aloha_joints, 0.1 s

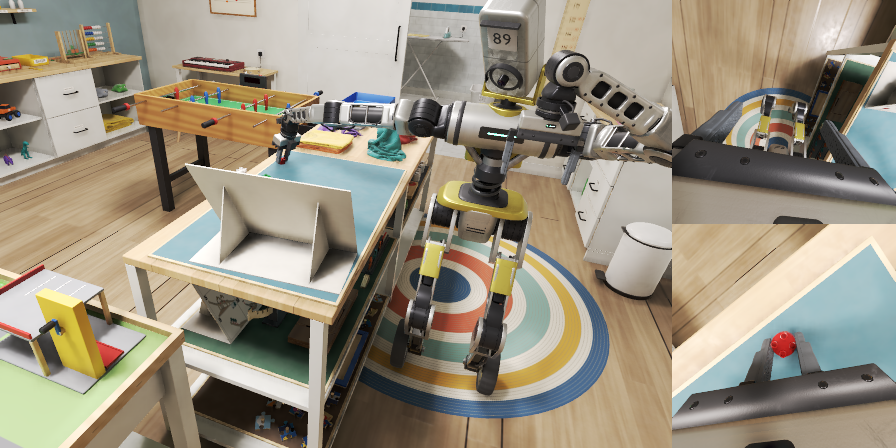R joints 145 97 55 34 82 55 -17, -170 -811 28, -13 -30 -94, -92 40 0, 31. L joints 107 21 -70 91 -72 115 -104, 398 67 347, 0 0 -100, 0 -100 0, 110. Torso joints 354. Base. Camera 1310 -65 667, -82 -27 -50, -34 94 5
[1.870, 0.374, -1.221, 1.589, -1.254, 2.008, -1.806, 1.00, 2.538, 1.694, 0.961, 0.600, 1.430, 0.966, -0.289, 0.28, 0.354, 0.000, 0.000, 0.000]

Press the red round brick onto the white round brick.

[1.870, 0.375, -1.221, 1.589, -1.254, 2.008, -1.807, 1.00, 2.547, 1.674, 0.963, 0.626, 1.419, 0.966, -0.295, 0.19, 0.354, 0.000, 0.000, 0.000]
